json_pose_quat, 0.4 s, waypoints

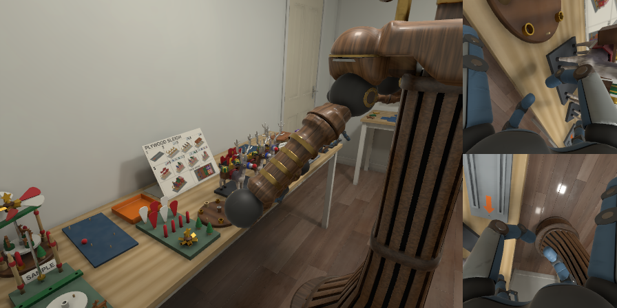R 364 -469 180, 0 1 -100, -87 49 1, 28, tips 0 -24 163, 144 0 160, -1 24 163, -146 0 158. L 469 104 66, 67 -7 -74, 69 42 59, 36, tips 0 28 162, 140 0 163, 0 -28 163, -146 0 158. Base. Camera -140 1082 711, 58 -73 -35, -79 -62 -2
{"right": {"position": [0.364, -0.469, 0.180], "rotation": [0.001, -0.503, 0.864, 0.005], "gripper": 0.028, "thumb": [0.000, -0.024, 0.163], "index": [0.144, 0.000, 0.160], "middle": [-0.001, 0.024, 0.163], "ring": [-0.146, 0.000, 0.158]}, "left": {"position": [0.469, 0.104, 0.066], "rotation": [0.324, 0.511, 0.779, 0.166], "gripper": 0.036, "thumb": [0.000, 0.028, 0.162], "index": [0.140, 0.000, 0.163], "middle": [0.000, -0.028, 0.163], "ring": [-0.146, 0.000, 0.158]}, "base": [0.000, 0.000, 0.000]}

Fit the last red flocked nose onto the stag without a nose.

{"right": {"rotation": [0.000, -0.503, 0.864, 0.005], "index": [0.147, 0.000, 0.157], "ring": [-0.145, 0.000, 0.158]}, "left": {"position": [0.510, 0.248, 0.078], "rotation": [0.179, 0.545, 0.818, 0.044], "gripper": 0.037, "thumb": [0.000, 0.028, 0.163], "index": [0.146, 0.000, 0.157], "middle": [0.000, -0.027, 0.163], "ring": [-0.145, 0.000, 0.158]}}
